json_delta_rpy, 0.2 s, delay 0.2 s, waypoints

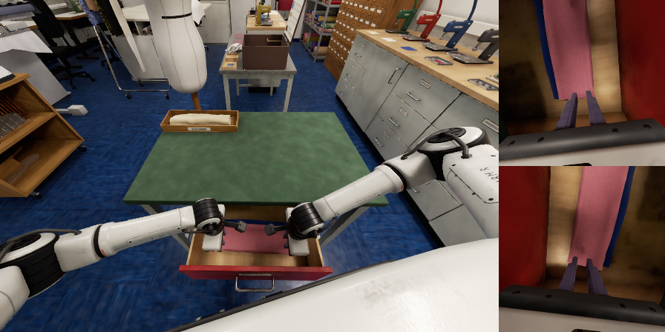R 300 -201 648, 9 -2 -100, 96 -27 9, 22. L 370 29 649, 9 -3 -100, -96 27 -9, 22. Base. Head -14 49. Camera 146 -19 1290, 64 -16 -75, -25 -97 0

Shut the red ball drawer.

{"right": {"position": {"x": -0.8, "y": 0.2, "z": 6.0}, "rotation": {"roll": -0.1, "pitch": 0.0, "yaw": 0.0}, "grip": 0.23}, "left": {"position": {"x": -0.9, "y": 0.1, "z": 7.0}, "rotation": {"roll": 0.1, "pitch": 0.0, "yaw": 0.0}, "grip": 0.23}, "head": {"pan": -0.4, "tilt": -0.8}}
